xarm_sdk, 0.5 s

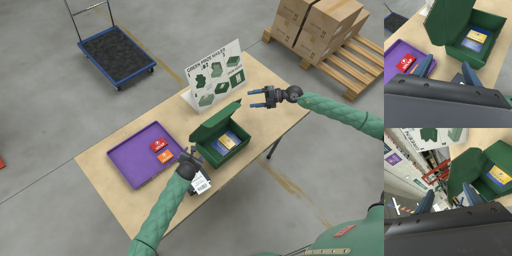R 801 -380 265, 68 64 -35, -44 -2 -90, 70. L 790 18 164, 45 -64 -62, -89 -39 -24, 71. Base. Camera 335 470 1393, 39 -37 -84, -65 -76 3
right.set_servo_cartesian([801.1, -380.0, 265.1, -111.3, 15.6, -52.7])
right.set_gripper_position(538)
left.set_servo_cartesian([789.5, 17.8, 164.3, -158.6, -48.3, -82.5])
left.set_gripper_position(547)
base.move(0.0, 0.0, 0.0)

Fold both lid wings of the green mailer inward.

right.set_servo_cartesian([837.0, -425.0, 261.8, -124.0, 17.2, -64.7])
left.set_servo_cartesian([833.0, 35.2, 193.6, -140.6, -32.7, -99.6])
base.move(0.1, -0.1, 0.0)
